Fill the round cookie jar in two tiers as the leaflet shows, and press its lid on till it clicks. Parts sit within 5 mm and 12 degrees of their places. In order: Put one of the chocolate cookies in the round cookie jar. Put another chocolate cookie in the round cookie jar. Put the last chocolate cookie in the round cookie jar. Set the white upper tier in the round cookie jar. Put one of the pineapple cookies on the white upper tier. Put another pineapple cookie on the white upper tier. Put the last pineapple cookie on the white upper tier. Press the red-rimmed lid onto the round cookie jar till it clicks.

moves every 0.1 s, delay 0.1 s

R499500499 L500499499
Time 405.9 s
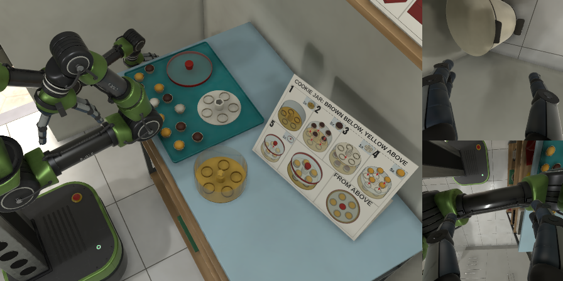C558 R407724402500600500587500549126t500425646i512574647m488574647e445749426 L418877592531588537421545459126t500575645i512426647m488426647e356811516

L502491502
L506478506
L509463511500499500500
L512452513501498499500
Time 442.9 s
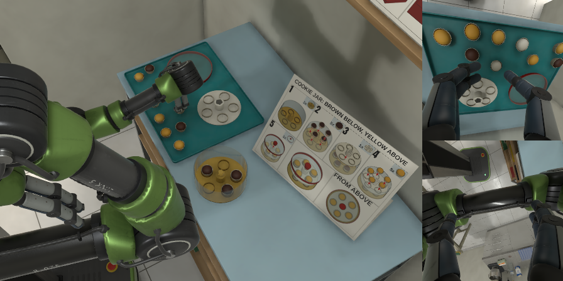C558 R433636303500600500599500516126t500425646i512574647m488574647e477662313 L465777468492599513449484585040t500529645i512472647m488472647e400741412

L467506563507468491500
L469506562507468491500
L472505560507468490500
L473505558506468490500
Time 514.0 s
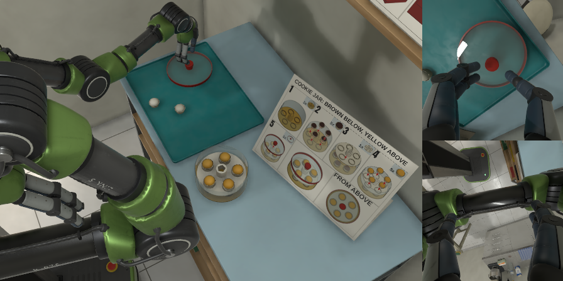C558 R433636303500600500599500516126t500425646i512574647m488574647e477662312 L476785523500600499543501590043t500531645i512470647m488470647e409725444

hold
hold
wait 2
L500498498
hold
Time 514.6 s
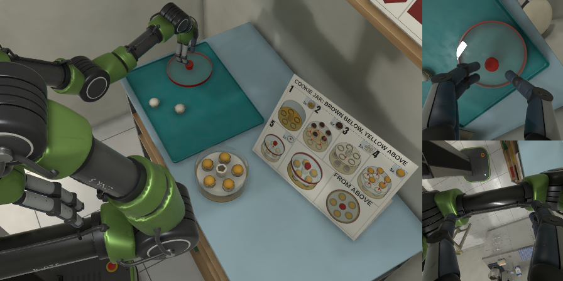C558 R433636303500600500599500516126t500425646i512574647m488574647e477662313 L476785523500600500543500590043t500531645i512470647m488470647e409725444

hold
hold
L499511499
L498523499
L498529499
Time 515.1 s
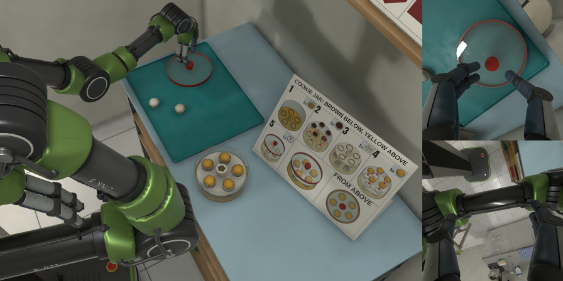C558 R433636303500600500599500516126t500425646i512574647m488574647e477662313 L476785523500600500543500590043t500531645i512470647m488470647e410725444

L499526499
L499519499
L499513499t500496500i500504500m500504500
L499507498t500488500i500512500m500512500
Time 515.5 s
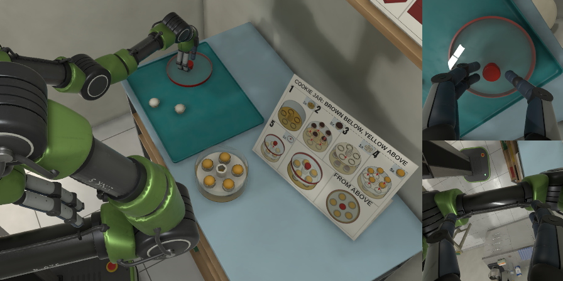C558 R433636303500600500599500516126t500425646i512574647m488574647e477662313 L476795523500600500543500590043t500531645i512470647m488470647e410724444

Lt500488500i500512500m500512500
Lt500497500i500501500m500501500
Lt500492497i500507498m500506498
Lt500484493i500512495m500512495
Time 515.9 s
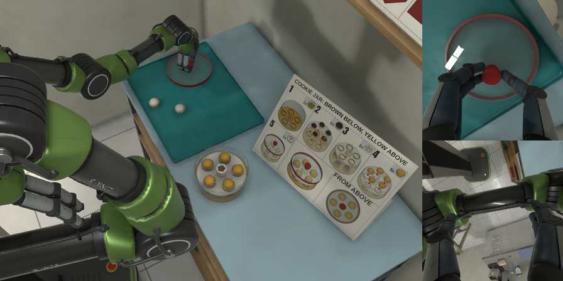C558 R433636303500600500599500516126t500425646i512574647m488574647e477662312 L476797523500600500543500590026t500522646i512479647m488479647e410724445

L499500499t500479491i500517494m500516494
Lt500481492i500515495
L499497499i500515495
L499485499
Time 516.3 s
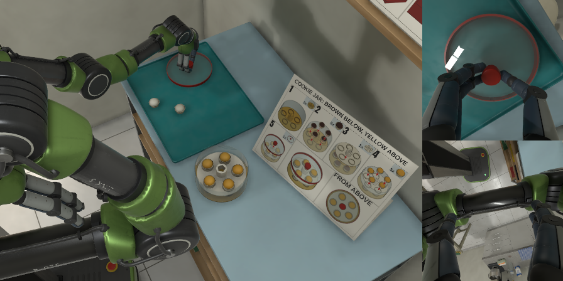C558 R433636303500600500599500516126t500425646i512574647m488574647e477662313 L476797523500600500543500590021t500519644i512481646m488481646e411724445

L500471496
L503459484
L506456469
L509463452
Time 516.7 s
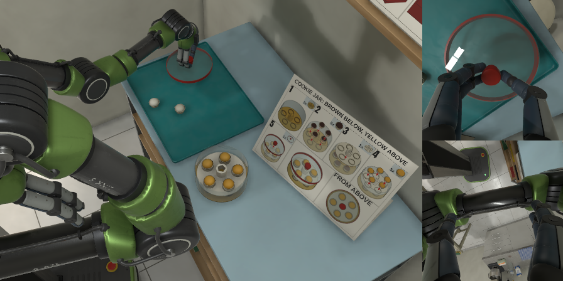C558 R433636304500600500599500516126t500425646i512574647m488574647e477662313 L477788521500600500543500590021t500519644i512481646m488481646e409726443

L512474441500499500500
L514484434
L514488432500498501500
L514490432
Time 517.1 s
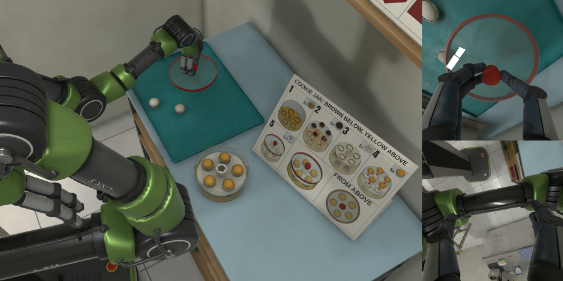C558 R433636303500600500599500516126t500425646i512574647m488574647e477662312 L481779501501600500543499590021t500519644i512481646m488481646e407733432

L514491431500498500500
L515491431
L515491431499498500500
L515490432
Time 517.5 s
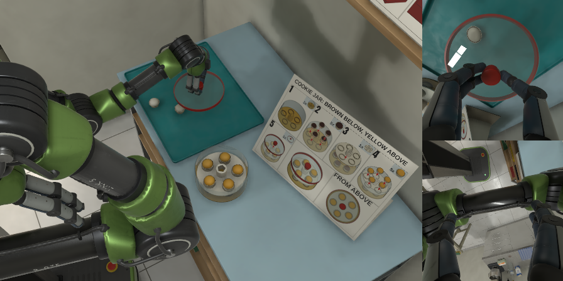C558 R433636303500600500599500516126t500425646i512574647m488574647e477662313 L487776477501600501541499591021t500519644i512481646m488481646e405737420

L514490432500498500500
L514491432500498500500
L514492432
L515493432499498500500
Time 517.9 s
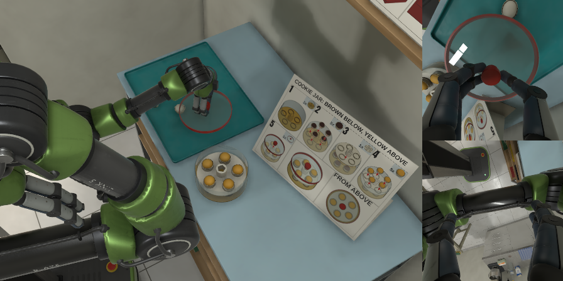C558 R433636303500600500599500516126t500425646i512574647m488574647e477662313 L492774454501600501539499592021t500519644i512481646m488481646e405739412

L515494432
L515495432499498500500
L514496432
L514498434500499500500
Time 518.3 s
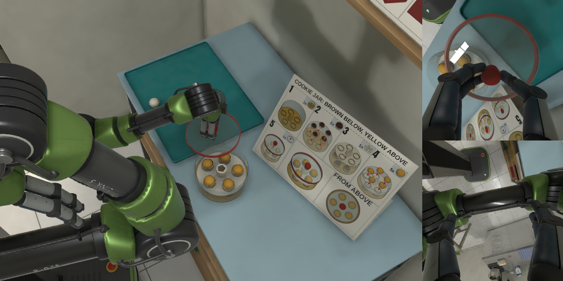C558 R433636303500600500599500516126t500425646i512574647m488574647e477662313 L498772430501600500537500593021t500519644i512481646m488481646e408739404

L513500439500499500500
L510506451
L506510466
L502510481
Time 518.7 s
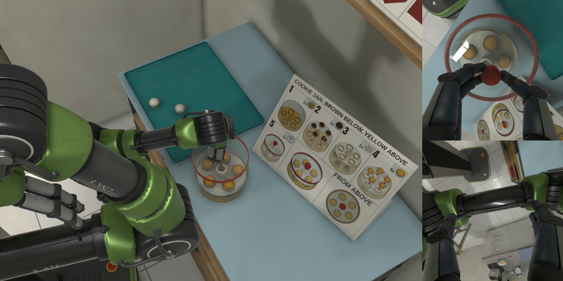C558 R433636303500600500599500516126t500425646i512574647m488574647e477662313 L503773410500600501536499593021t500519644i512481646m488481646e412737397

hold
hold
hold
hold
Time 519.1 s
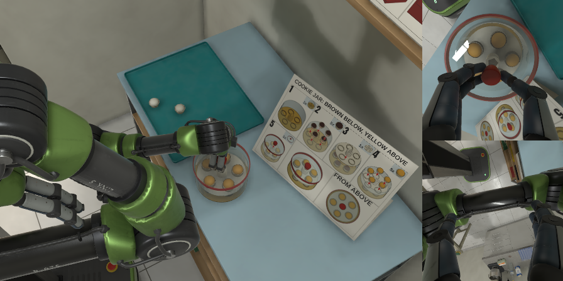C558 R433636303500600500599500516126t500425646i512574647m488574647e477662313 L504775407500600500536500593021t500519644i512481646m488481646e412737396

hold
hold
L499499501
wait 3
L499505500
L499511500
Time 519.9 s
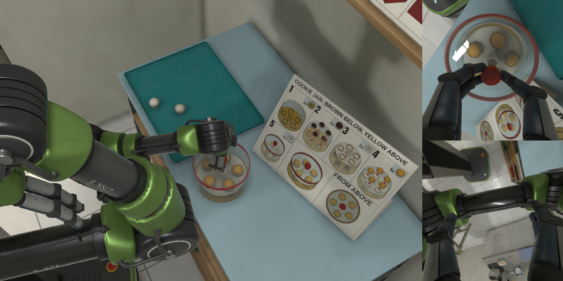C558 R433636303500600500599500516126t500425646i512574647m488574647e477662313 L504775407500600500536500593021t500519644i512481646m488481646e412737396

L499514500
L499512500
L499510500
L498508500
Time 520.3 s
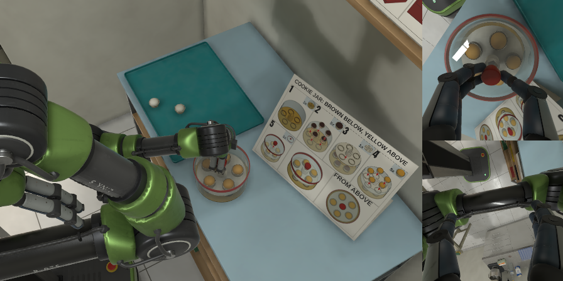C558 R433636303500600500599500516126t500425646i512574647m488574647e477662313 L504779407500600500536500593021t500519644i512481646m488481646e412737396

L499505500
L499503500
hold
hold
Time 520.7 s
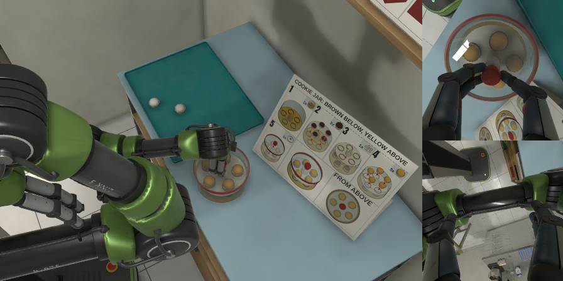C558 R433636303500600500599500516126t500425646i512574647m488574647e477662313 L504782407500600500536500593021t500519644i512481646m488481646e411737396

hold
L499503500
L499507500
L499510500
L499513500
L499514500
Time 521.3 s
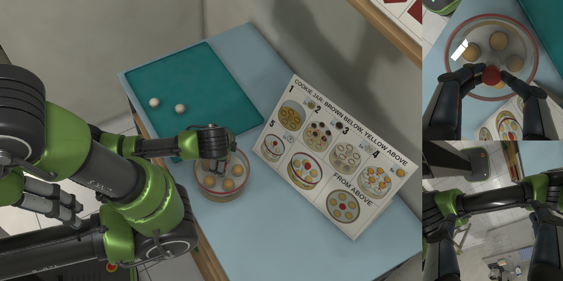C558 R433636303500600500599500516126t500425646i512574647m488574647e477662313 L504782407501600500536500593021t500519644i512481645m488481645e411737396

L499515500
hold
L499514500
L499510500
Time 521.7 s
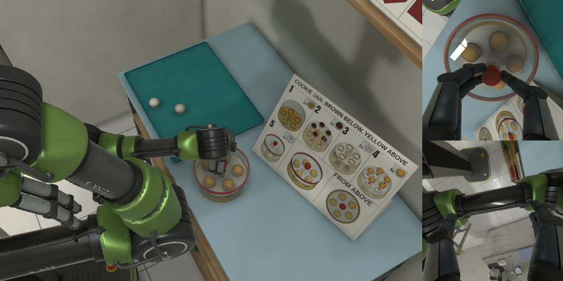C558 R432636303500600500599500516126t500425646i512574647m488574647e477662313 L504782407501600500536500593021t500519644i512481645m488481645e412737396

L499505500
L499500500
L499496500
L498492500
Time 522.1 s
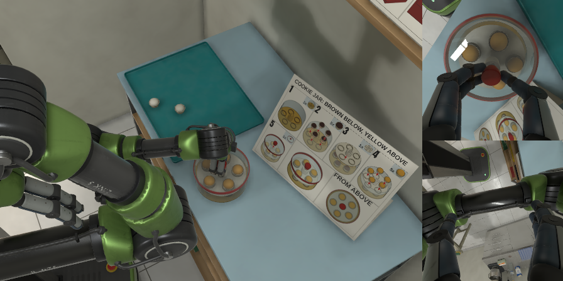C558 R433636303500600500599500516126t500425646i512574647m488574647e477662312 L504782408500600500536500593021t500519644i512481645m488481645e412737396

L498489500
hold
hold
hold
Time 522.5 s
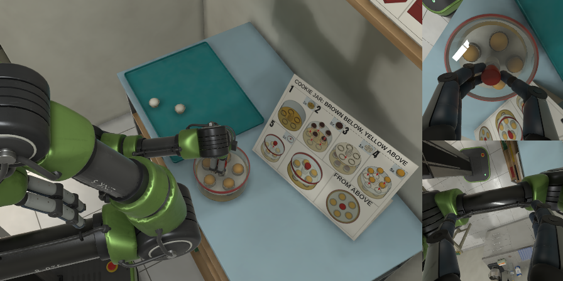C558 R434636303500600500599500516126t500425646i512574647m488574647e477661313 L504780408500600500536500593021t500519644i512481646m488481645e411737396

hold
hold
L500501500
L499504500
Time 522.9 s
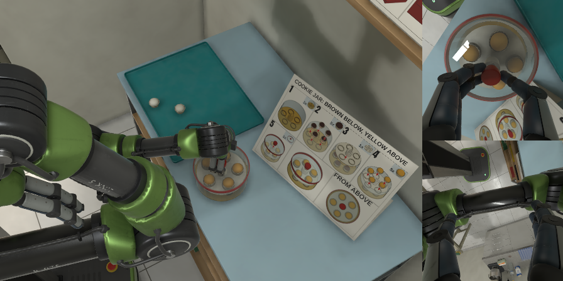C558 R433636303500600500599500516126t500425646i512574647m488574647e477661313 L504780408500600500536500593021t500519644i512481646m488481645e411737396

L499505500
L498504500t500487495i500511496m500511496
Lt500495499i500504499m500504499
Lt500501500i500499500m500499500
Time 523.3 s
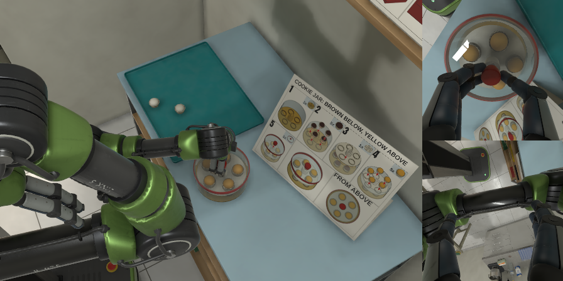C558 R433636303500600500599500516126t500425646i512574647m488574647e477661313 L504782408500600500536500593021t500519644i512481645m488481645e411737396

Lt500502500i500497500m500498500
Lt500503499i500496500m500497500
Lt500503499i500495500m500496500
Lt500508501i500491501m500491501
L499500499i500491501m500490501
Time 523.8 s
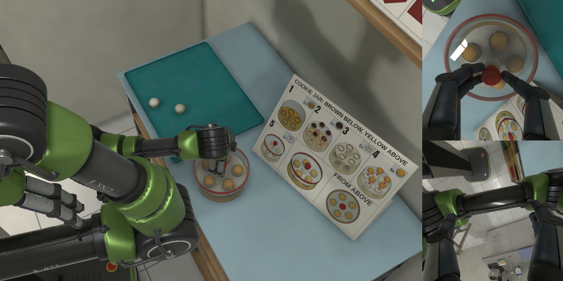C558 R433636303500600500599500516126t500425646i512574647m488574647e477662313 L504782408500600500536500593028t500523643i512477645m488478645e411737396

Li500494501m500491501
Li500495501m500493501
L499498500t500501501m500494501
L499488500i500496501
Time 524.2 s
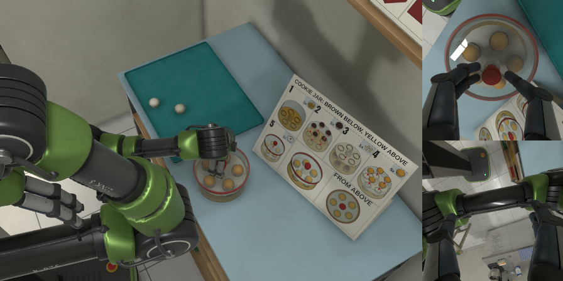C558 R433636303500600500599500516126t500425646i512574647m488574647e477662313 L504782408500600500536500593042t500530645i512471646m488470646e411737396

L498474500t500505500i500492500m500492500
L498458500t500513500i500488500m500489500
L496449499t500521500i500482500m500483500
L492442499t500526500i500477500m500478500
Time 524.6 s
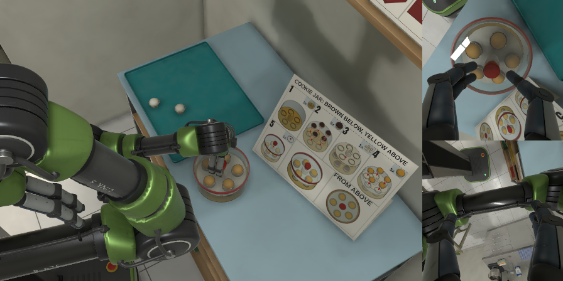C558 R433636303500600500599500516126t500425646i512574647m488574647e477662313 L504775408501600500536500593056t500535646i512463647m488462647e412737396

L488440499t500526500i500475500m500476500
L482444499t500521500i500475499m500476499
L476452499t500514500i500484499
L473464499t500509499
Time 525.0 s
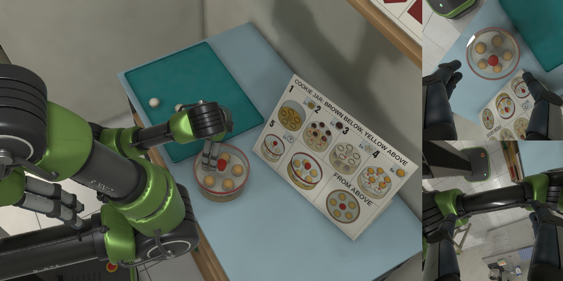C558 R433636303500600500599500516126t500425646i512574647m488574647e477662313 L500755407501600500536499593115t500566646i512434647m488434647e415735395

L473475499m500498500
L480487499
hold
hold
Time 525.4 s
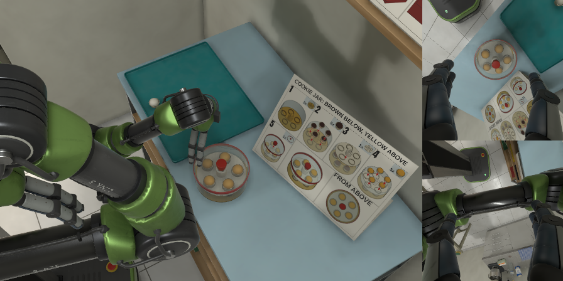C558 R433636303500600500599500516126t500425646i512574647m488574647e477662313 L492745407501600500536499593126t500575645i512426646m488426646e413737395

hold
hold
hold
hold
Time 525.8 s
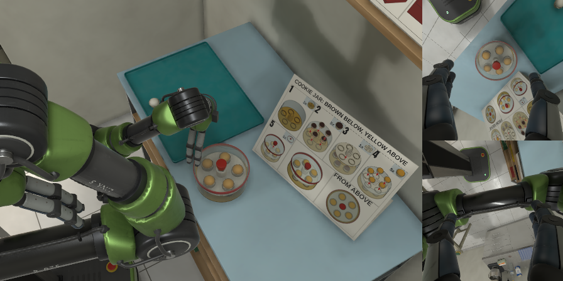C558 R433636303500600500599500516126t500425646i512574647m488574647e477662313 L491745407500600500536500593126t500575645i512426646m488426646e412737395

hold
hold
hold
hold
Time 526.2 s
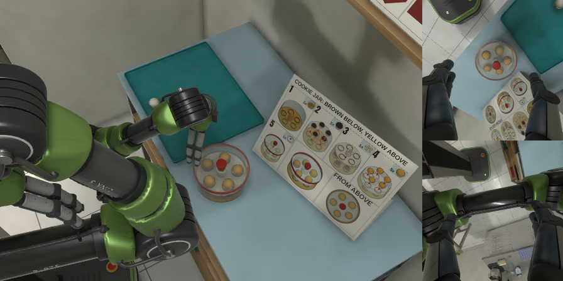C558 R433636303500600500599500516126t500425646i512574647m488574647e477662313 L491745407500600500536500593126t500575645i512426646m488426646e412737395

hold
hold
hold
hold
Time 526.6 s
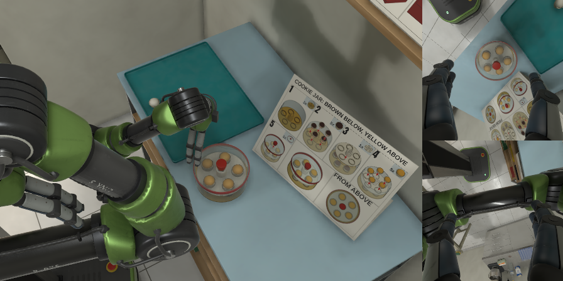C558 R433636303500600500599500516126t500425646i512574647m488574647e477662313 L491745407500600500536500593126t500575645i512426646m488426646e412737395

done
